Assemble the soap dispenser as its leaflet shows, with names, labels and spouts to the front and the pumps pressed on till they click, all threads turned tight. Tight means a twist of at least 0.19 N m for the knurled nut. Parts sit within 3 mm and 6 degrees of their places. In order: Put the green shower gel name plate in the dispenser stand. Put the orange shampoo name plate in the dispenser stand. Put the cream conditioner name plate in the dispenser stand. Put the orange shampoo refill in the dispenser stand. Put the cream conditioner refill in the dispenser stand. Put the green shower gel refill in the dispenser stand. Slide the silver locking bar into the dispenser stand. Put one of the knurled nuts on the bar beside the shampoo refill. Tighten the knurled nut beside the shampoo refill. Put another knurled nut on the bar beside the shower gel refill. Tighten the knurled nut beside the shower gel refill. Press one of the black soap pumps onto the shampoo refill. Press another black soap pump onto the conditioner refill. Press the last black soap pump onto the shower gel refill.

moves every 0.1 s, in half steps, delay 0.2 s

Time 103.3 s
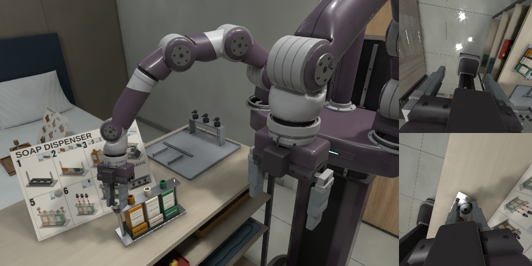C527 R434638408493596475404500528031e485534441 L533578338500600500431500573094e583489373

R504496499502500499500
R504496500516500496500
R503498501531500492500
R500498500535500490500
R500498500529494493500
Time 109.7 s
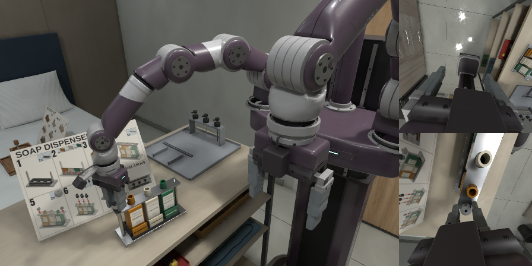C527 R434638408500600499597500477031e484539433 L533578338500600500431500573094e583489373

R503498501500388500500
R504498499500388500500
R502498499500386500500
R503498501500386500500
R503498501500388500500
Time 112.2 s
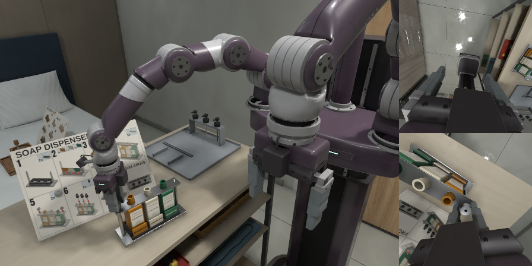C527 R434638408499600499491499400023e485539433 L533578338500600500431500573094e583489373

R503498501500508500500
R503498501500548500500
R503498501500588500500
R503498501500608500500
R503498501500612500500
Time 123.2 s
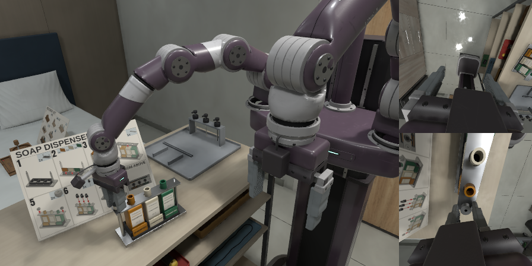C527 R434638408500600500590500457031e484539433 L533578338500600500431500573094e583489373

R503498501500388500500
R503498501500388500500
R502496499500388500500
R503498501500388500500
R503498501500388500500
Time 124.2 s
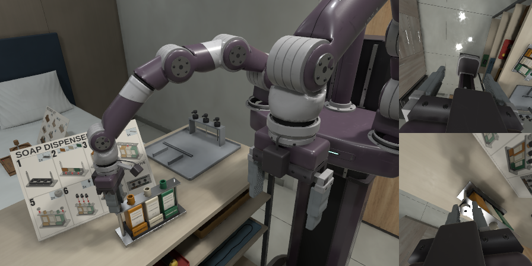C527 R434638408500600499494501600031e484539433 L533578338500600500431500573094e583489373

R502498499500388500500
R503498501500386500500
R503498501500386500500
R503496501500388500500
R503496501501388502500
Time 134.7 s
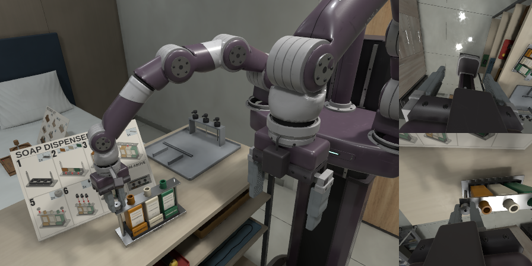C527 R434639408500600499581501559022e484539433 L533578338500600500431500573094e583489373

hold
R503496501500502500500
hold
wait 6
R503494501500536500500
R503494501500572500500
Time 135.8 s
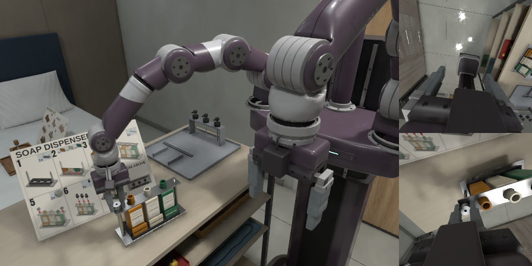C527 R434639408500600499587501550022e484540433 L533578338500600500431500573094e583489373

R503494501500588500500
R503494501500582500500
R503494501500552500500
hold
R503494501500504500500
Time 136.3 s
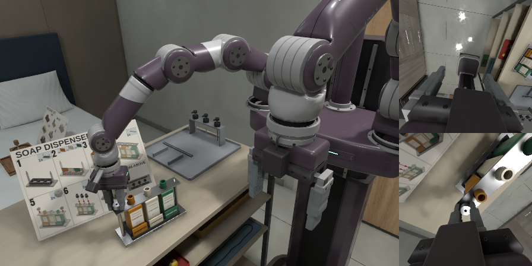C527 R434639408500600499600500491022e484539433 L532578338500600500431500573094e583489373

hold
hold
R503494501500530500500
R503494501500562500500
R503494501500574500500
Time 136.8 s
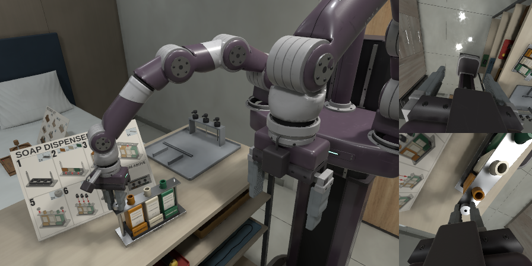C527 R434639408500600499599500487022e484539433 L533578338500600500431500573094e583489373

R503494501500570500500
R503494501500546500500
hold
hold
hold
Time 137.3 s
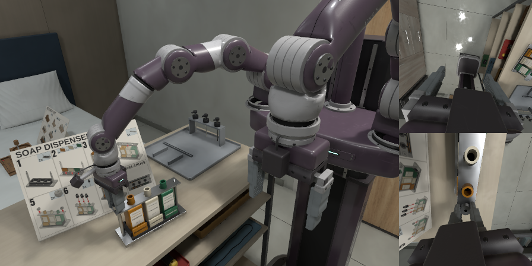C527 R434639408500600500579500438022e484540433 L533578338500600500431500573094e583489373

R503494501498504501511
hold
R503494501500502500500
hold
R503500501
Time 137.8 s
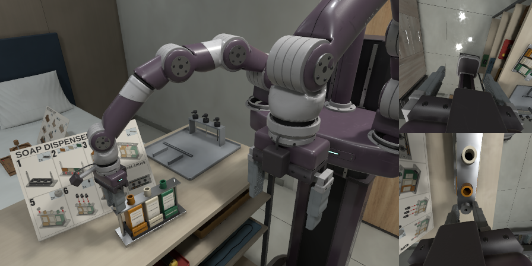C527 R434638408500600499578500437033e484539433 L533578338500600500431500573094e583489373

hold
hold
hold
hold
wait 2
R504498499
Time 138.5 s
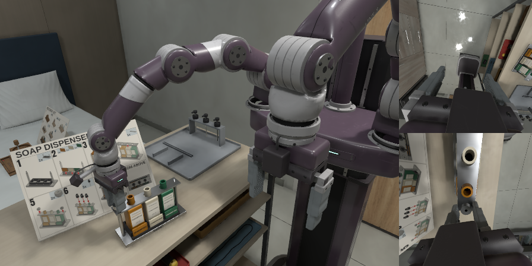C527 R434638408500600499578500437033e484539433 L533578338500600500431500573094e583489373

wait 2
R503498501
hold
R503486501
R503466501
R504450505500496500500
R507446512500490500500
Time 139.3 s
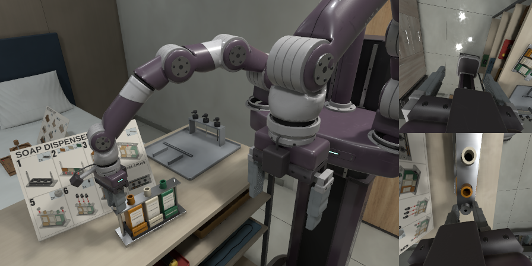C527 R434637408500600499578500437033e485537433 L532578338500600500431500573094e583489373

R509456529500480500500
R516476550500464500500
R522494571499448498500
R527502588500436500500
R528504590500436500500
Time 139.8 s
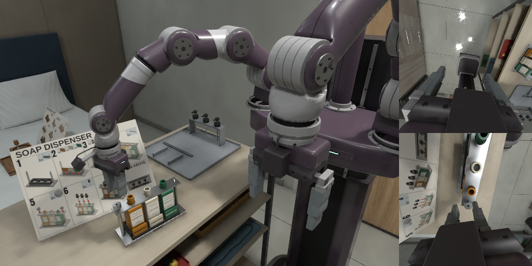C527 R436627416499600499589500454033e487526439 L533578338500600500431500573094e583489373

R524502576502444499500
R519502557502458499500
R514502540502470499500
R509500522502482499500
hold
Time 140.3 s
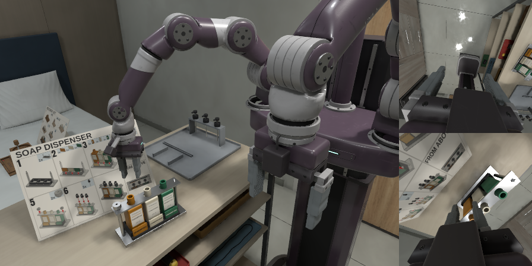C527 R441629436500600499600500501033e488521449 L533578338500600500431500573094e583489373

R503496503
hold
hold
B498500500
B492500500
R504498500 B483499500
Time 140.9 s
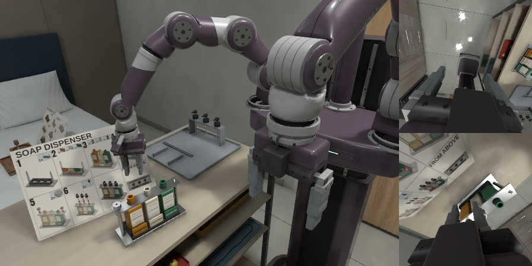C527 R442629438500600499600500507033e488521450 L533578338500600500431500573094e583489373

B474499500
B466499500
B458499499
B450499499
B444499499
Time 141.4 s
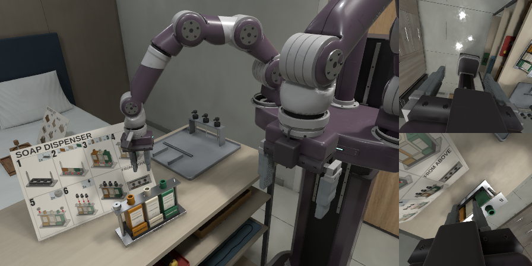C527 R451629447500600499600500507033e499520460 L541578347500600500431500573094e594488384

B439498499
B434498499
B431498499
B429498499
B428498499
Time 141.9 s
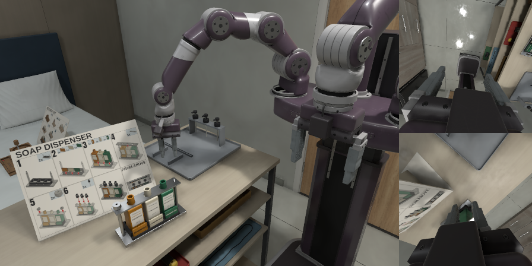C527 R473629469500600500600500506033e522521484 L563578369500600500432500573094e617489407

B427498499
B429498499
B432498499
B436499499
B441499499
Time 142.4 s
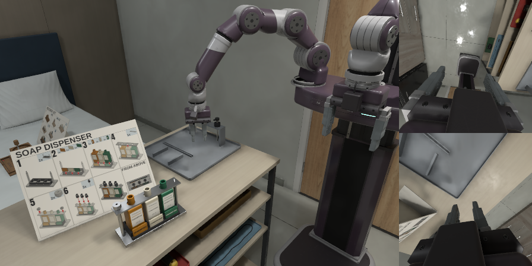C527 R498629494500600499600500506033e544521506 L587578394500600500432500573094e638489428

B447499499
B453498499
B461499499
B469499500
B478499500
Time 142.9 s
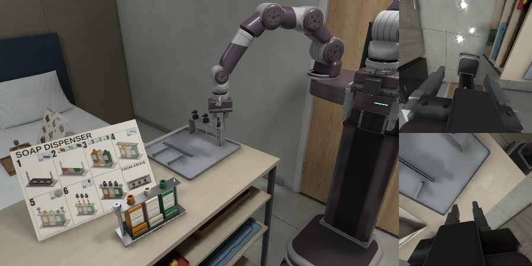C527 R521629518500600499600500505033e568521530 L610578417500600500432500574094e662489452

R498500496500500500500 B487499500
R498500496 B495499500
B500492500
B501481500
B502468500
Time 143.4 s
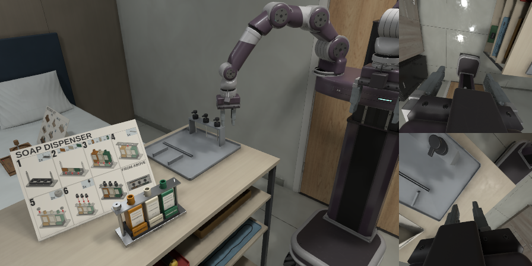C527 R526629524500600499600500505033e572521535 L616578423500600500432500574094e666489457

B502457500
B502449500
B502442500
B503438500
B503437500
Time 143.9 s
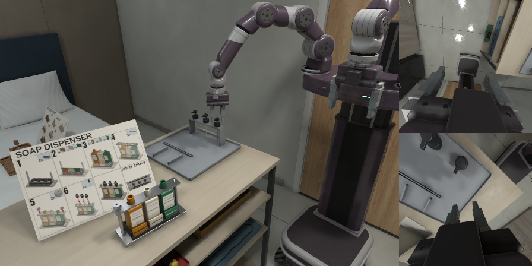C527 R511629538500600499600500505033e555521552 L601578438500600500432500574094e649489474

B503438500
B503441500
B503448500
B502456500
B501467500
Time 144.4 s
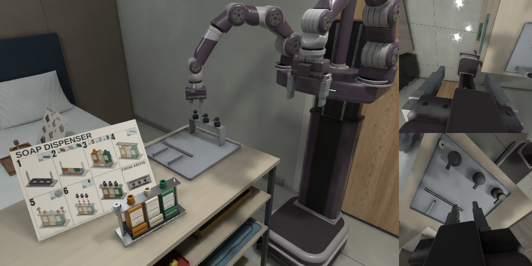C527 R488629561500600499600500505033e533521574 L577578460500600499432500574094e627489496

B501479500
B501491500
hold
hold
hold
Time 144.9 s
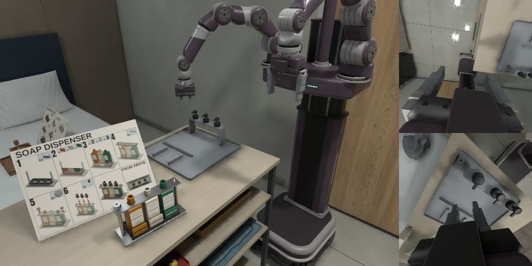C527 R479629570500600499600500505033e526521580 L568578469500600499432500574094e620489503

hold
hold
hold
hold
hold
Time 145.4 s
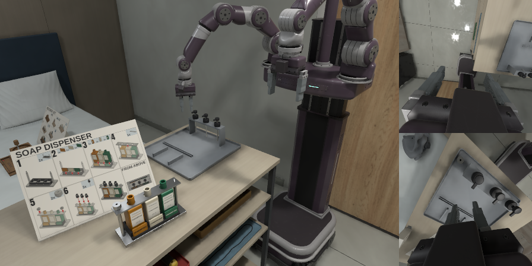C527 R479629570500600499600500505033e526521581 L568578469500600500432500574094e620489503

R503498518496484500500
R504500540491468499500
R502500558487454499500
R503500564486450497500
R503500553488456496500
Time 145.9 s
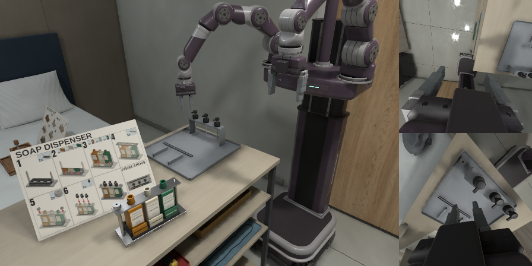C527 R479629574501600495598500521033e525521587 L569578468500600500432500574094e620489503

R505500537492468497500
R504502524495478498500
R504506520497482497500
R504524526496478495500
R505548537494470496500
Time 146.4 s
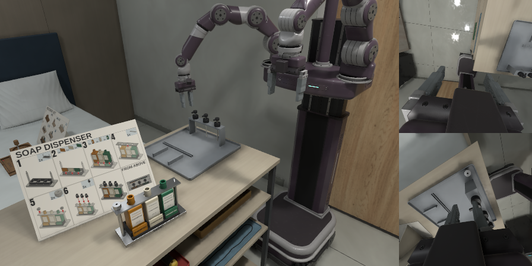C527 R479630585506599487587501549033e524522594 L569578469500600500432500574094e620489503

R504572542491466495500
R505584539493470494500
R504588526497480497500
R505582511
R505562502501498502500
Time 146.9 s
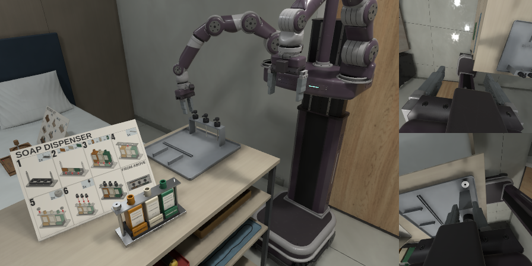C527 R480647595515598484570501571033e517541601 L569578469500600500432500574094e620489503

R504540498
R502518499
hold
R503498501
hold
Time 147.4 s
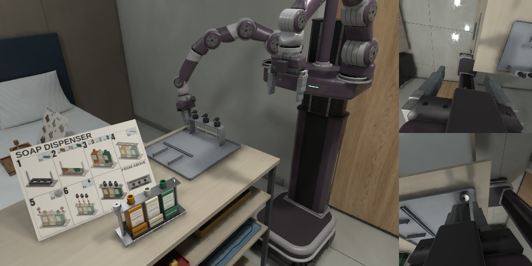C527 R480659596515598484569501573033e515550602 L569578469500600500432500574094e620489503

hold
R502498499
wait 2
R500512500497500499500
R498528501497500497500
R498534501497500497500
R500532500
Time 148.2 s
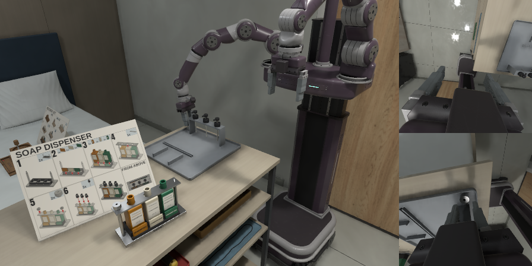C527 R480663596517597483569501573033e515554602 L569578469500600500432500574094e620489503

R503524501
R502516499
R502506499
hold
hold
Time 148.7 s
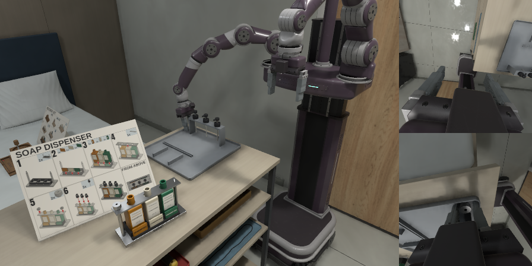C527 R479669596517597482569501573033e514561602 L569578469500600500432500574094e620489503

R503496501500500500467
hold
hold
hold
R502498499
hold
